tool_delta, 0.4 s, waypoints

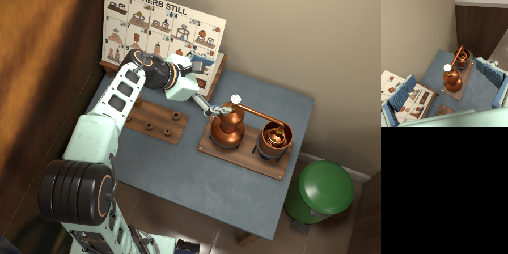R 79 948 485, 71 68 20, 27 0 -96, 138. Base. Camera 1416, 0 93 36, 100 0 0

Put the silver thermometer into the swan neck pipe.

done
